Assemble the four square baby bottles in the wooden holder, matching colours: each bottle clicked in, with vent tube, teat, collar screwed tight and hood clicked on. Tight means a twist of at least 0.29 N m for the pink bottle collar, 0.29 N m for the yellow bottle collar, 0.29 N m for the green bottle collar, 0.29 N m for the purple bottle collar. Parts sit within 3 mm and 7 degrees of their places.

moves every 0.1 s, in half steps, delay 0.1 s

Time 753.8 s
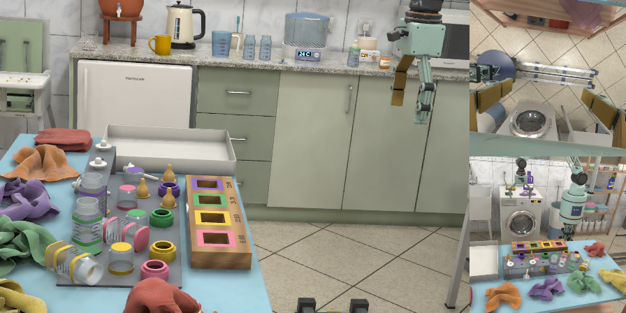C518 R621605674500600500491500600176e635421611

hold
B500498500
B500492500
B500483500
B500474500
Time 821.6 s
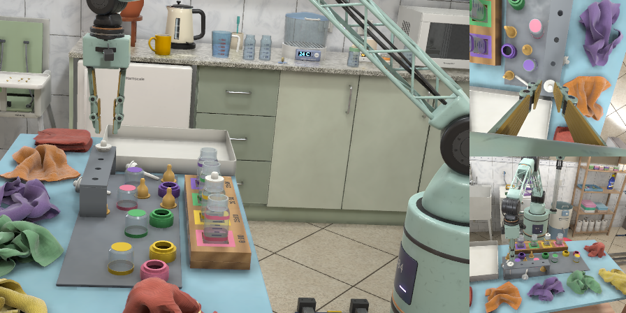C518 R421633692502600499400501491034e525504661

hold
hold
hold
R500508500
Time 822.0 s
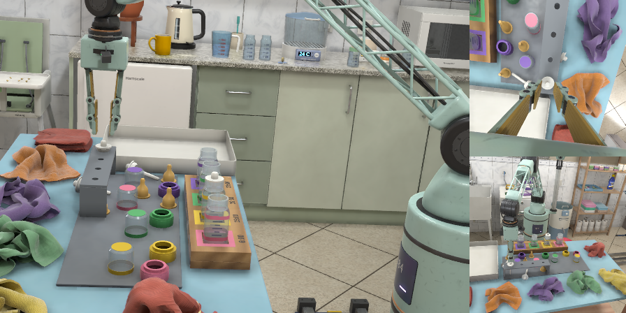C518 R419634694500600500400500492034e524505662

R502520500
R502532500
R500536500
R500530500
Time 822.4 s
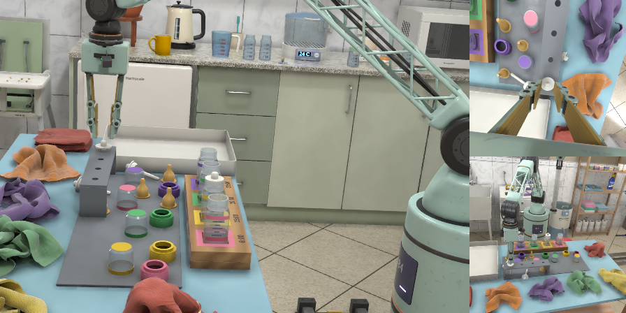C518 R420637694500600500400500492034e524506662

R500520500
R500508500
hold
hold
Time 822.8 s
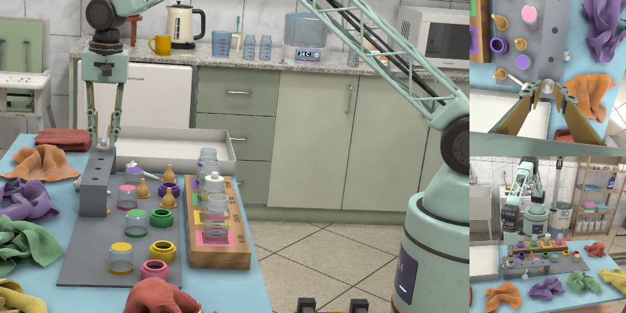C518 R420642694500600500400500492034e522508662

R500500500500500500478
hold
hold
hold
hold
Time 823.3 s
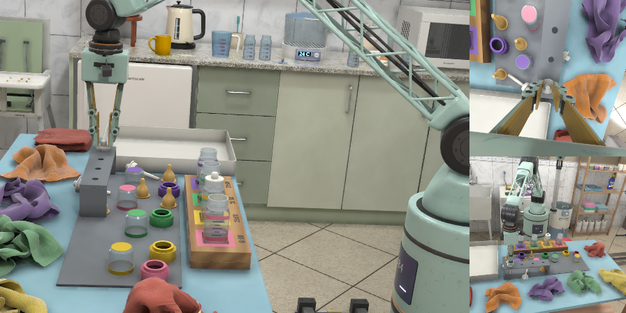C518 R420642694500600500400500492020e522508662

hold
hold
R500500500500500500494
hold
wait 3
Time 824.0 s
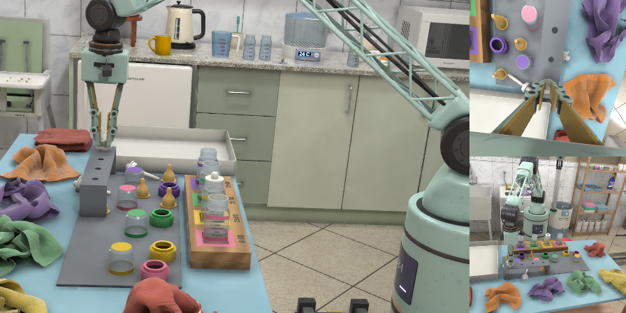C518 R420642694500600500400500492016e522508662

hold
R500486500
R500470500
R500440500
R500420500
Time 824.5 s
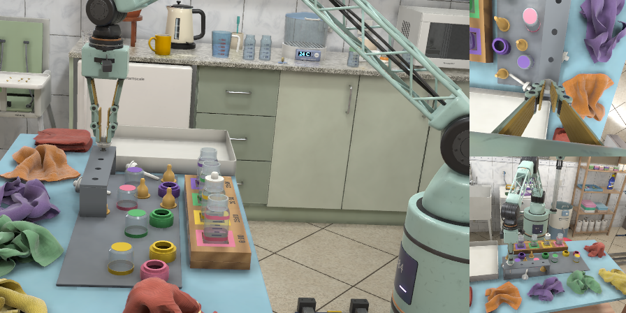C518 R420638694499600500400499492016e523506662

R504410499
R507416496
R527424483
R552436467
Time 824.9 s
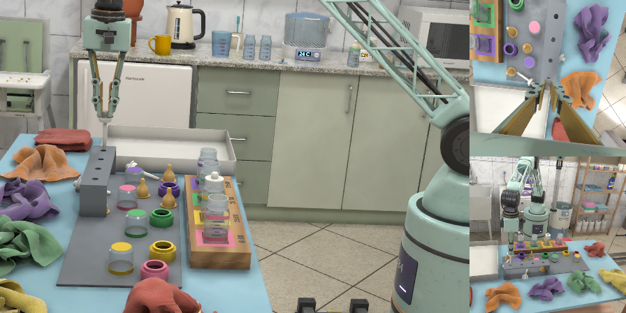C518 R421619693499600500400499492016e529499660

R573448454
R582458449500498498500
R588470446
R589476444
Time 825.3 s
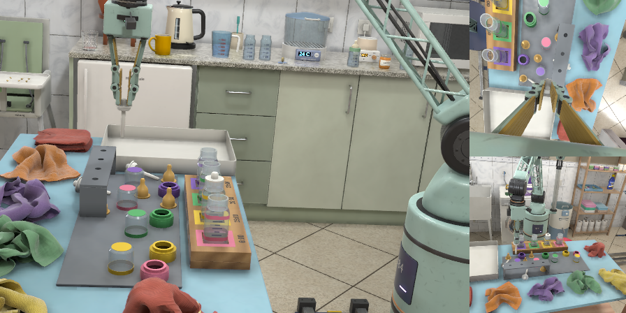C518 R437609683497600501400498491016e543483653

R591480443
R592482445
R592486445
R591490443
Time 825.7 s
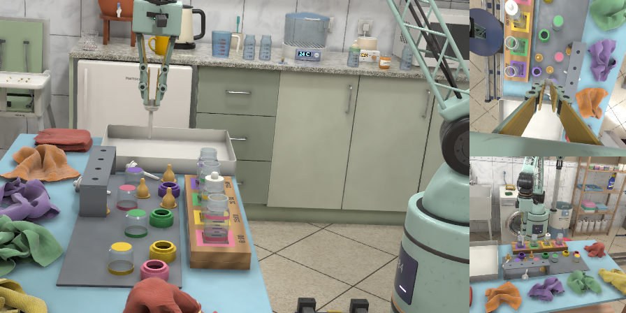C518 R457604671497600501400497491016e560469646

R591492443
R591494443
R591500443
R591504443499498494500
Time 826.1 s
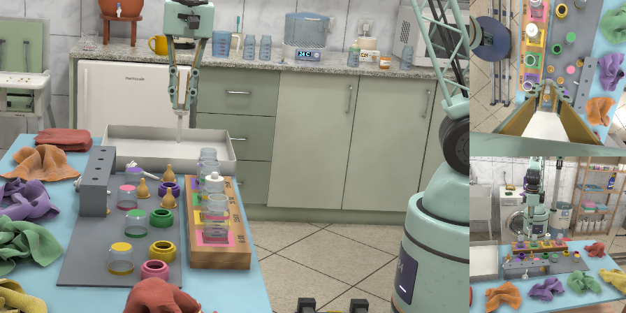C518 R477603658497600501400498491016e577459638

R586510448
R575516453
R550520469
R525520484
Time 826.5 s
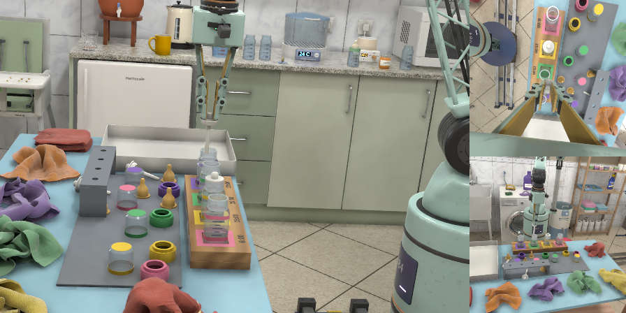C518 R494606647498600502401498490016e590453633

R507514494
hold
R500500500
hold
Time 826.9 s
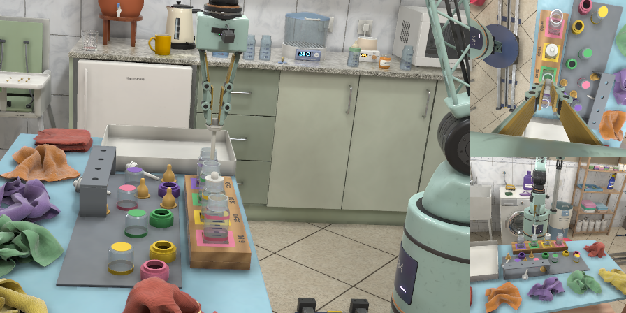C518 R496608646500600501400500490016e590453632

R500502500
R500514500
R500528500
R498544500
R498558500
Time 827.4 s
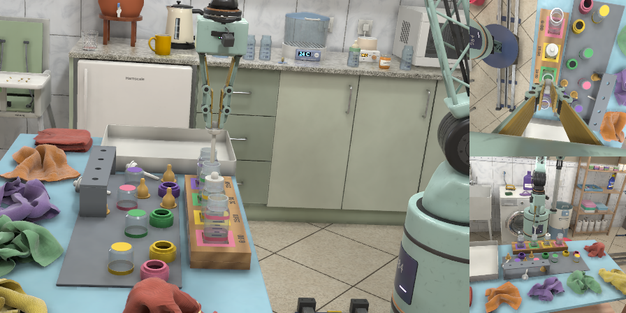C518 R496611646500600501400500490016e588454633

R498568500
R502570500
R500560500
R500544500
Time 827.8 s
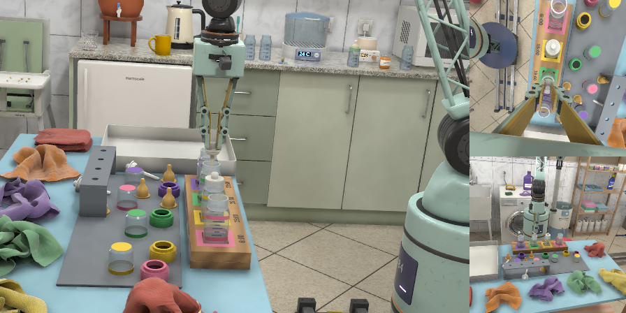C518 R496625646501600501400501490016e579458634

R500528500
R500520500
hold
hold
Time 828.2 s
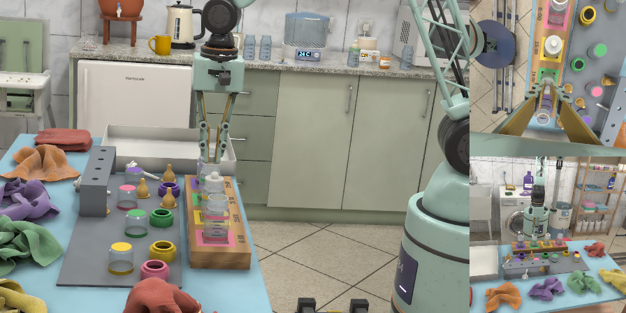C518 R496633646500600501400500490016e574460635

hold
R500502500500500500514
hold
hold
hold
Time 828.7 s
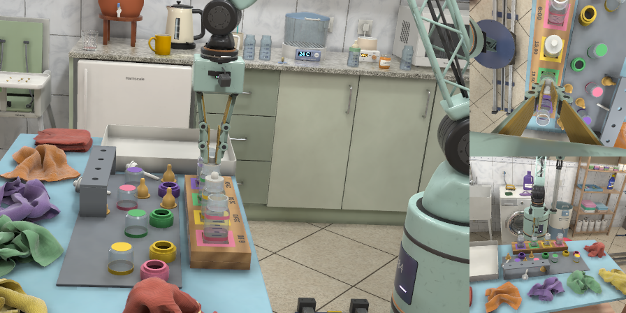C518 R496633646500600501400500490022e574460635

hold
hold
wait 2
R500488500
R498474500
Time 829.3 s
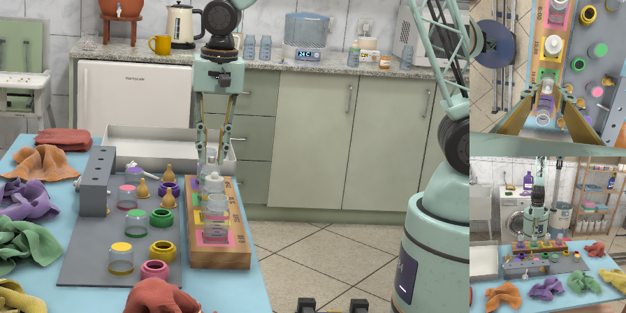C518 R496633646500600501400500490030e574460635

R482460502500504500500
R461458507500510498504
R439466513499522496500
R428480517499532496500
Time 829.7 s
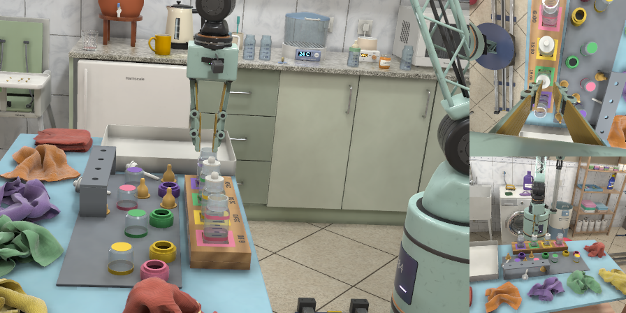C518 R490624647501600501400501496034e576459634

R424494518499536496500
R426500518501536496500
R428504515501536498500
R428506515501538498500
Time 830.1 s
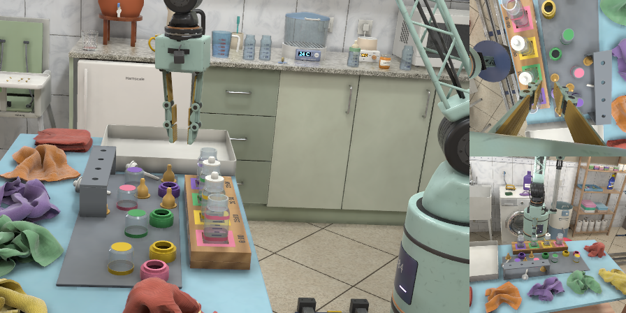C518 R474623651505600500403505522034e565466637

R430506517501538498500
R428510517501536498500
R430512517503536497500
R430514515503536497500
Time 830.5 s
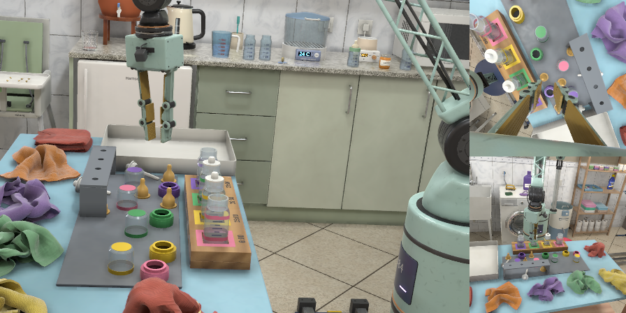C518 R459624655509600499413508549034e551475639

R431516514504536499500
R432516516504536499500
R432518516504536499500
R430520517503536497500
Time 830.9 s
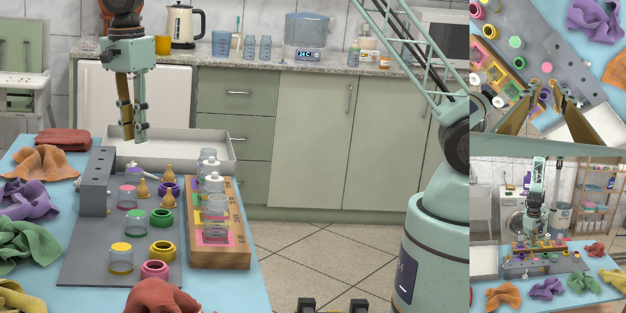C518 R444627658512599498430510571034e538486642

R432522516503536497500
R432524516505536497500
R433526514506536499500
R433526514506536499500
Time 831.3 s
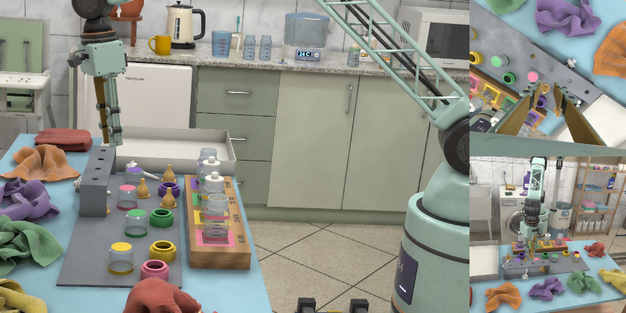C518 R429631661516599498453510588034e524500645

R434530516505536497500
R434534516505536497500
R435536513506536499500
R439538513508534498500
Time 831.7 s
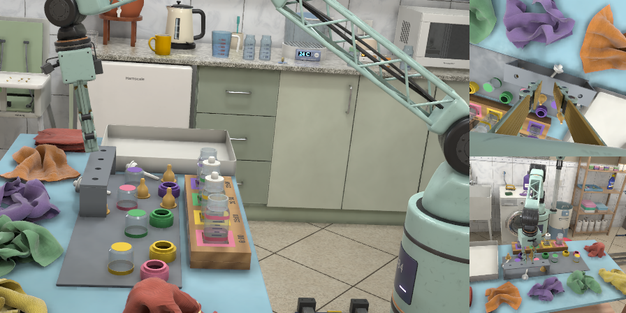C518 R415637665519598497479507598034e511518648

R443544512507534496500
R447552511507534496500
R455560511508532498500
R467564508506526499500
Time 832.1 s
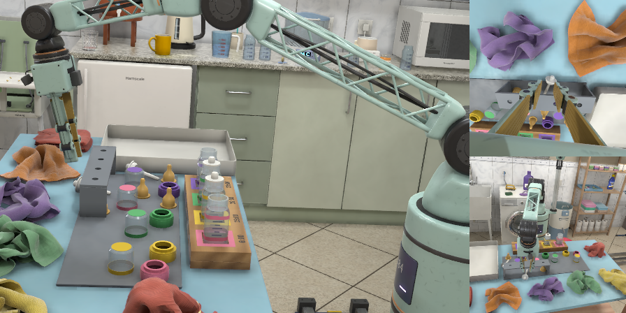C518 R403647667522597497505502600034e500541650

R484552504504516499500
R496536501
R500516500500502502500
hold
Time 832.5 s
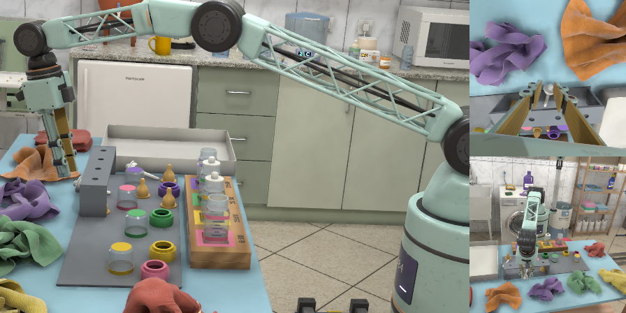C518 R400657668523597497516500599034e495554651

R500500500
hold
hold
R501502506500502502500
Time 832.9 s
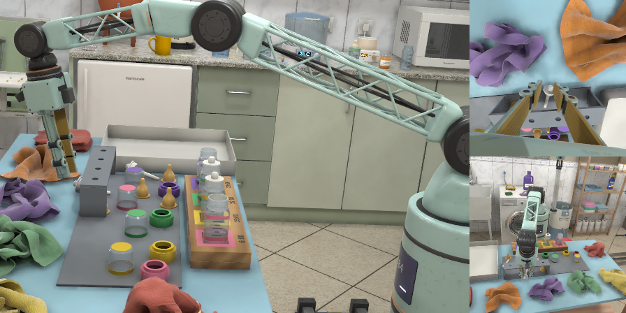C518 R400657668523597496516500599034e495554651

R503504514500506502500
R504508516500510502500
R503516514498512500500
R506530507
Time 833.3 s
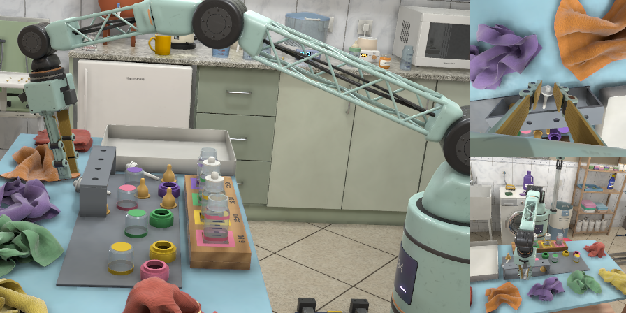C518 R400658671522597495522500598034e496552653

R509542502500502500500
R508536498
R506522499
R502510500
